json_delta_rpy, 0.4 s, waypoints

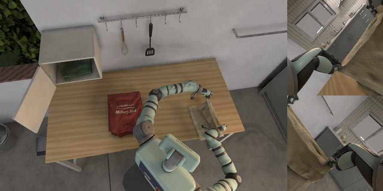R 553 -41 958, 38 -8 -92, 90 -19 39, 0, tips 13 35 103, 19 45 105, 7 44 104. L 669 196 958, 28 -27 -92, -65 65 -39, 0, tips 14 -37 104, 21 -43 106, 4 -43 105. Base. Camera -167 -37 2335, 29 36 -89, 78 -63 0

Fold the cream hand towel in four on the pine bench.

{"right": {"position": {"x": -25.2, "y": 8.7, "z": -34.2}, "rotation": {"roll": -1.0, "pitch": -5.1, "yaw": -0.2}, "thumb": {"thumb_x": 5.0, "thumb_y": 31.2, "thumb_z": -19.0}, "index": {"index_x": -3.7, "index_y": -22.4, "index_z": -12.9}, "middle": {"middle_x": -2.5, "middle_y": -10.3, "middle_z": -6.1}}, "left": {"position": {"x": -27.2, "y": 10.7, "z": -34.4}, "rotation": {"roll": -3.9, "pitch": -3.7, "yaw": 0.2}, "thumb": {"thumb_x": 1.2, "thumb_y": -14.9, "thumb_z": -6.0}, "index": {"index_x": -4.2, "index_y": 11.7, "index_z": -4.8}, "middle": {"middle_x": 0.2, "middle_y": 4.5, "middle_z": -2.0}}, "base": {"forward": 0.1, "left": -0.1, "turn_left": 0.0}}
